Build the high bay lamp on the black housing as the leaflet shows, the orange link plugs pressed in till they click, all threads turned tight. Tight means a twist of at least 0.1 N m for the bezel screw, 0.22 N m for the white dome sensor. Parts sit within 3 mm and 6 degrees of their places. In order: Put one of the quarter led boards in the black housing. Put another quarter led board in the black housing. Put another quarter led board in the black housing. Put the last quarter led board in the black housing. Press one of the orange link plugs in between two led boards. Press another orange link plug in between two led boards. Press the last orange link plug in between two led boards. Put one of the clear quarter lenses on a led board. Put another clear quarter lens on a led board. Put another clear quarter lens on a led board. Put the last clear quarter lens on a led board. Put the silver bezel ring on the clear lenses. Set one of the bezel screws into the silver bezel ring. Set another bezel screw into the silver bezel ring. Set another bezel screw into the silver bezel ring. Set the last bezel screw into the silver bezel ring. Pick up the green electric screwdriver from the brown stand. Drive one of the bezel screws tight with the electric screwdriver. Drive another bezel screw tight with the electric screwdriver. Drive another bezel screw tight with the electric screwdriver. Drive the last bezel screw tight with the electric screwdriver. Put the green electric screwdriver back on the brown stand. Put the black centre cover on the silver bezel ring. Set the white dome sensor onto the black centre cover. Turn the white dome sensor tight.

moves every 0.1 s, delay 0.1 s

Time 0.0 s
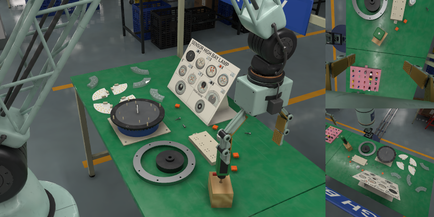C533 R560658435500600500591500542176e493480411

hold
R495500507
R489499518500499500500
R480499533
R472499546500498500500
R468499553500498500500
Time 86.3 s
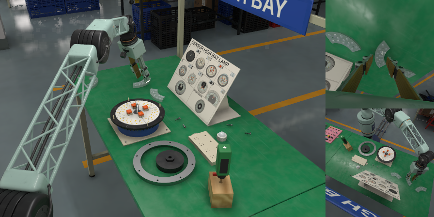C533 R467715668522595522428500570056e431616534

hold
hold
hold
R500506499
R500512499
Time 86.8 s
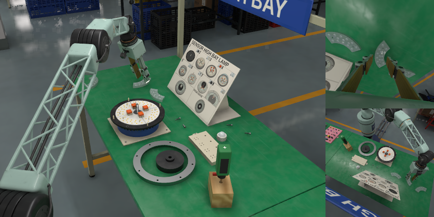C533 R467715668522595522428500570056e431615534

R500515500
R500513500
R500507500
R500502500
hold
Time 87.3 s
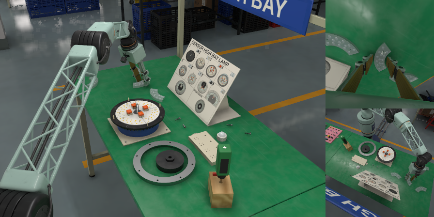C533 R468721667522595522428500570056e431617534

R499500500500500500481
hold
hold
hold
hold
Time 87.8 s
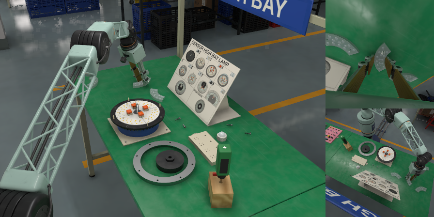C533 R467721667522595522428500570042e430617534

hold
R500500500500500500494
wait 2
R500488499500501500500
R500475497500503501500
R498461487500510503500
R496459476499518506500
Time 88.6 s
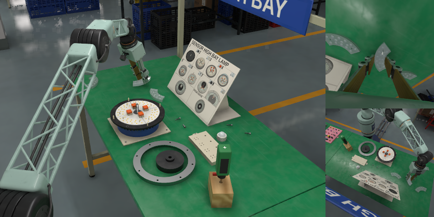C533 R467716667522595522430500571042e430614533

R493464464498528509500
R492477456497535511500
R491488453496538510500
R491489452495539509500
R491490452494539508500
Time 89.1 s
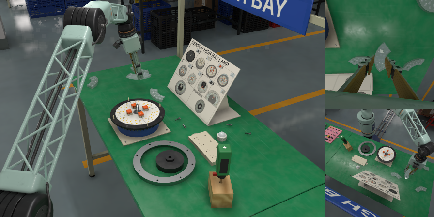C533 R464701648517598513476492597042e430591524

R491492452494540508500
R491491452494540506500
R491491453494540505500
R491491452493540504500
R492491452492540503500
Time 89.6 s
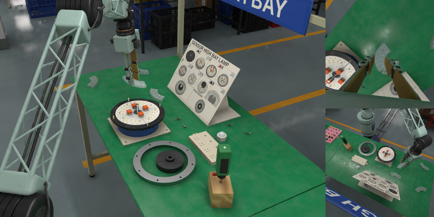C533 R459696623509600498548498588042e431575515

R492491453491540502500
R491491453491540501500
R491491452491540500500
R491490452490540499500
R491491453489540499500
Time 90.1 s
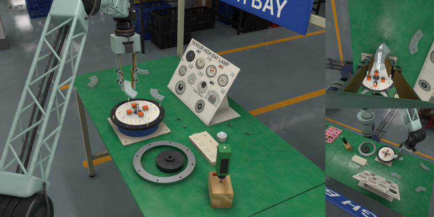C533 R454691598499599484595506532042e432561505

R492494455489538498500
R493505462490532498500
R494515471491524498500
R497522484493514499500
R499521493496506499500
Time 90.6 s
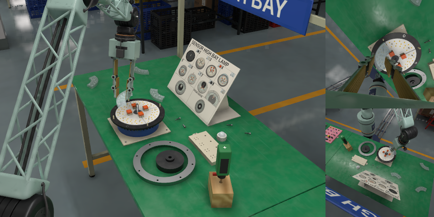C533 R450691576490596473595502470042e434554498

R500513499
R500505500
R500500500501500500500
hold
hold
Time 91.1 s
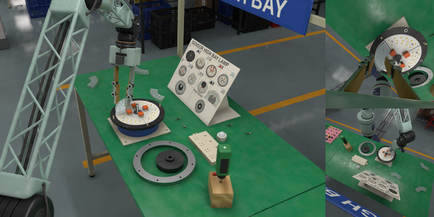C533 R449697574489595471594500465042e435557500

R500500500
R500502500
R500504501
R500506501
R500505500
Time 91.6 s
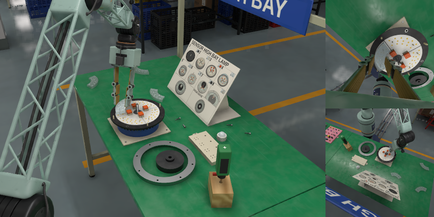C533 R449698575489595471594500465042e435557501

R500505500501501500500
R500505500
R501506500
R501505500
R501503500
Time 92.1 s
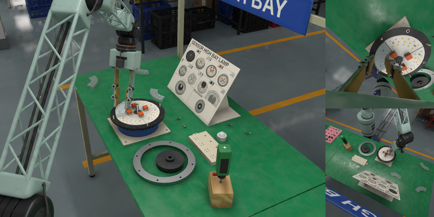C533 R449701575488595472593501464042e435558501

R500500500500500500500
hold
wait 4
R501500500500500500510
hold
hold
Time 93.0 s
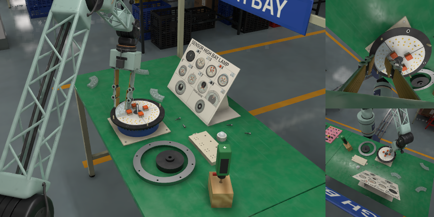C533 R449701575488595471593501464042e435558501

hold
hold
R500492500
R499479501500500500504
R496471508501499499500
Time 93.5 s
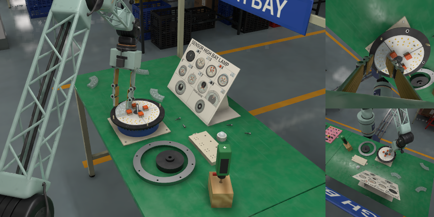C533 R450699575488595471593501464055e436558501

R490472518502497499500
R483482532504495499500
R476496544506493499500
R471508553507492499500
R468511557508492499500
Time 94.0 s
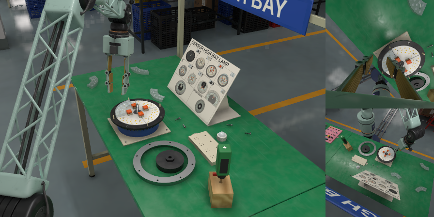C533 R442690590492597477596501472056e430558502

R469511558509493499500
R469511558510493499500
R468512558511493499500
R468511557511493499500
R468510558512493499500
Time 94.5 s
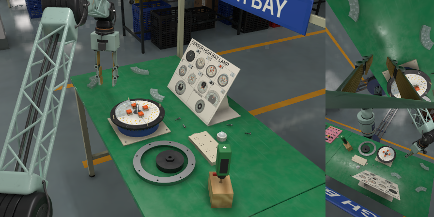C533 R425695620497599489599502485056e419574516

R469511559512494499500
R469511558513494499500
R469512558513494500500
R468511558513494500500
R469512559514494499500
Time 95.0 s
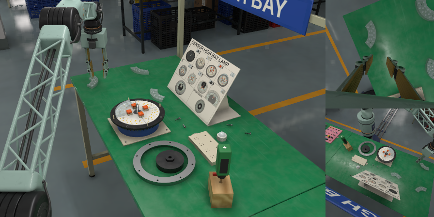C533 R409700650499600506600501497056e409594527

R472517553513495499500
R477524544512496500500
R485530530509497501500
R492527515
R497518506504500501500
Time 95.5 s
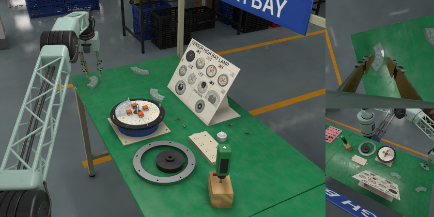C533 R398711672499598521600500505056e402617536

R499509503
hold
hold
hold
R500502500
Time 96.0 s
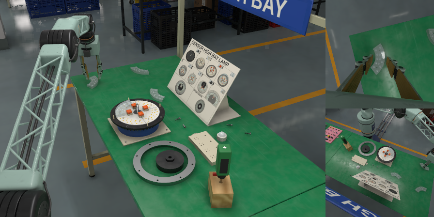C533 R398715673499597523600500505056e402616536

R500508501501499500500
R500513502
R501515502
R500513501
R500507500
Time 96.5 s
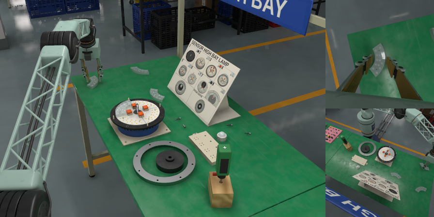C533 R398720673498597524600500506056e402618536

hold
hold
R500499500500500500481
R500500500
hold
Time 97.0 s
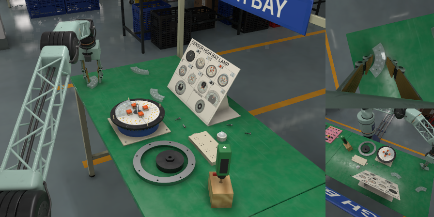C533 R398721673498597524600500505052e402618537

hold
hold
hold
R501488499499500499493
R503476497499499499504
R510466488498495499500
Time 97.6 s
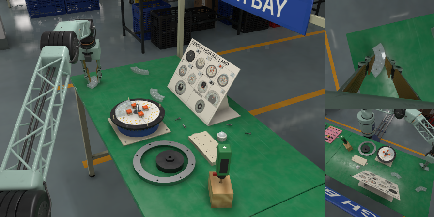C533 R398720673499597524600500506042e402617536

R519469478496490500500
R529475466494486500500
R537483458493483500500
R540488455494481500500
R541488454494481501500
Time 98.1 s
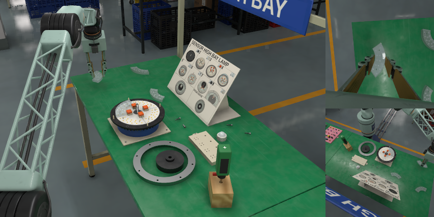C533 R409706660496598518597499525043e410597529

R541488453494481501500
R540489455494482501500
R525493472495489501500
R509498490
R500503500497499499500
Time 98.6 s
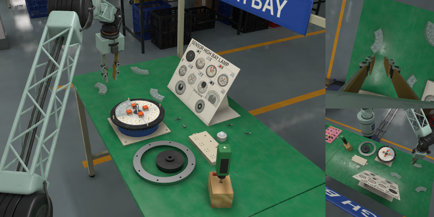C533 R429699638490599512584502553037e423577518

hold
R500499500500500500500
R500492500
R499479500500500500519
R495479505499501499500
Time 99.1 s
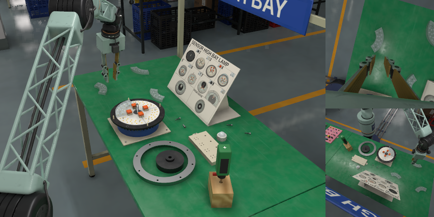C533 R429699638490599510584503554037e423578518

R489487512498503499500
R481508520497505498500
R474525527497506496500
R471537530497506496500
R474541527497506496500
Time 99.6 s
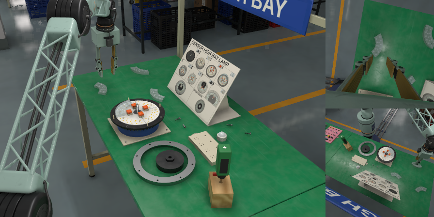C533 R421696645493600507587502549056e418588524

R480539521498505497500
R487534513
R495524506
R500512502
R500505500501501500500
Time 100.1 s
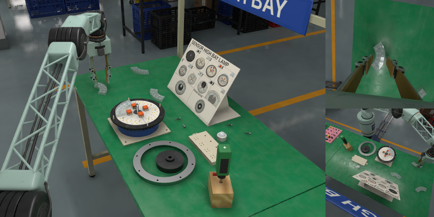C533 R413714655498600503590500543056e410614535

R500500500
hold
hold
hold
R500506500
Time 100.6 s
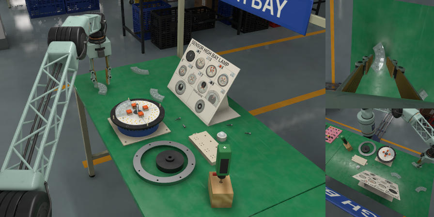C533 R413715655498600504591500542056e410613535

R501513500
R501516500
R500512500
R500506500
hold
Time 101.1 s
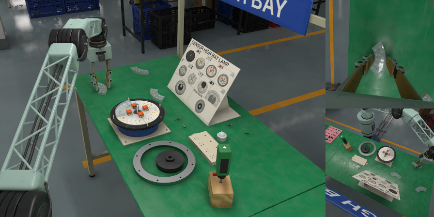C533 R413721655498600503591500542056e411615536

R500500500
R500500500500500500482
hold
hold
hold
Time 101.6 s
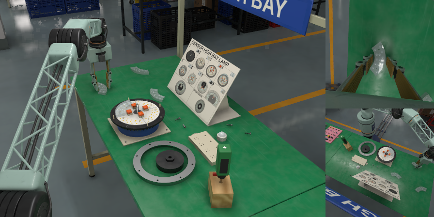C533 R413721655498600504591500542049e411615536

hold
hold
R500500500500500500493
R500500500500500500504
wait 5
R500487500
R503474497500499500500
R511465487500496500500
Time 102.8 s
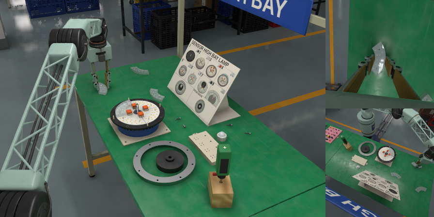C533 R413720655498600503591500542042e411614535

R521467477500492500500
R530473466500489500500
R537479459499487500500
R541484455498486500500
R541485454498486500500
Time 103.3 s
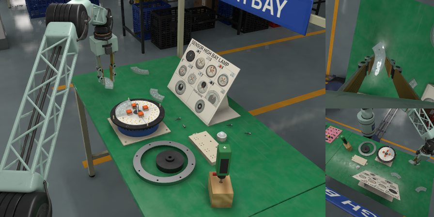C533 R425705641498600505583499556042e417587524

R540485454498486500500
R540485455497486500500
R540485455497485499500
R541485456497485499500
R541484455498485499500
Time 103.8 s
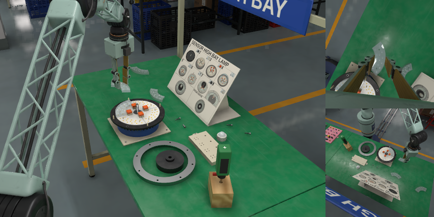C533 R447697616497600504565499576042e430564507

R541485455498486500500
R540485456498486500500
R538489459498487499500
R531500466498489499500
R523512475498492499500
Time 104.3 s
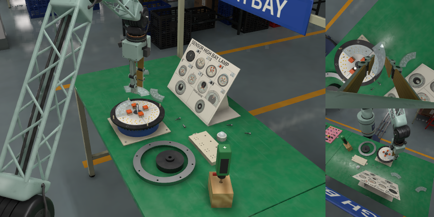C533 R468690592496600504542498591042e440548490

R513520487497495499500
R505520496
R501514500
R500505500
R500500500
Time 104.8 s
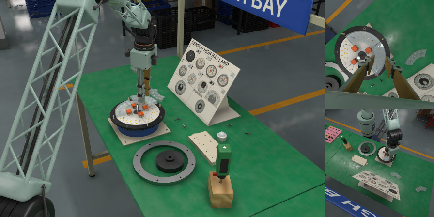C533 R474698585496600501535500594042e444549490

hold
hold
hold
hold
R500502500
R499504500501500501500
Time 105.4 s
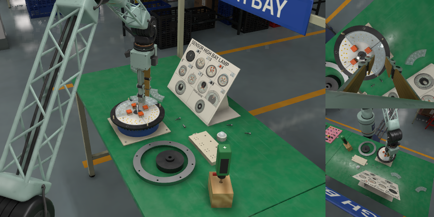C533 R474698585497600501535500594042e444549490

R499506500
R500506499
R500506500
R500505500
R500505500
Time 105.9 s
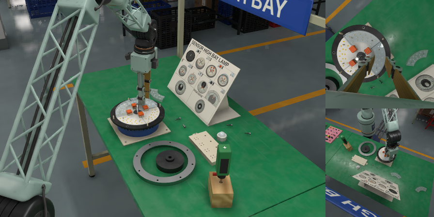C533 R474701585496600502535500594042e445550491

R500505500
hold
R500500500500500500500
R500500500
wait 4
R500500500500500500510
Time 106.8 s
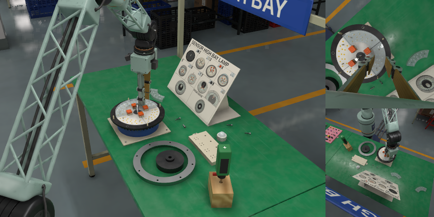C533 R474702585496600502535500594042e445551492

R500500500501500500509
hold
R500500500500500500500
R500500501
R500491501
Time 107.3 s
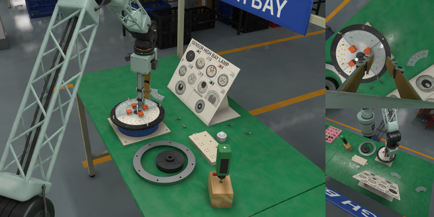C533 R474702585496600502535499594052e445551491

R500478501
R502472507500503500500
R504476517500508500504
R508490532499514500500
R511505545498520499500
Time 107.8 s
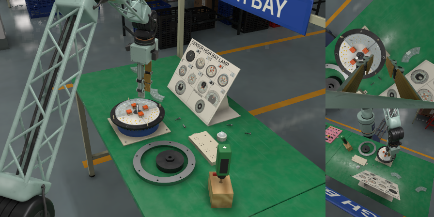C533 R475691590496600502542499591052e444549490

R513518555498524499500
R513521558499525499500
R513520556500524498500
R512520553501523498500
R511522548502521498500
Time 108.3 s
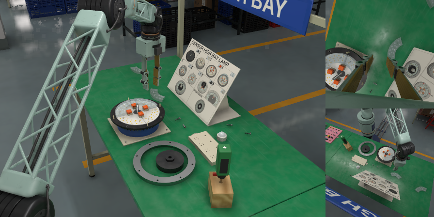C533 R482699618498600498576503565056e449575510

R511530541502518498500
R508536532502513498500
R505533518502507499500
R502522507503503499500
R501511502
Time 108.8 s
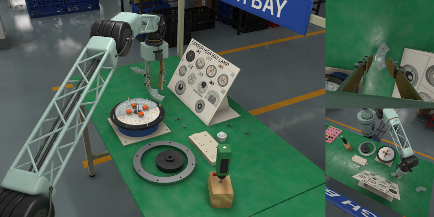C533 R486714634499600498590502544056e452604525

hold
hold
hold
R500500501
hold
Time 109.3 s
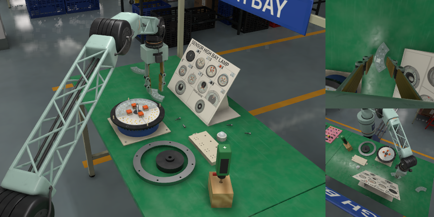C533 R486715634500600500590500544056e452603524

hold
hold
R500507500
R500513500
R500516500
R500512500
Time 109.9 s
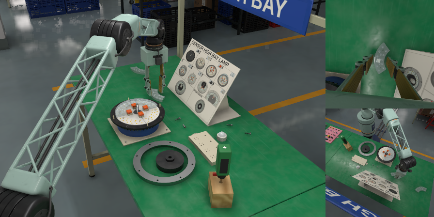C533 R486719634500600500590500544056e452604525

R500507500
hold
hold
R500500500500500500482
hold
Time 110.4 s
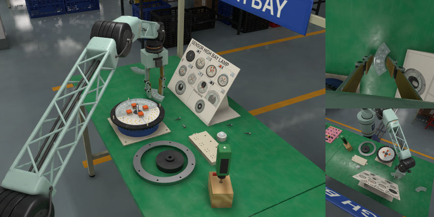C533 R486721634500600500590500544056e452606525

hold
hold
hold
hold
R500500500500500500493
R500500500500500500504
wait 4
R500486499
R499472496
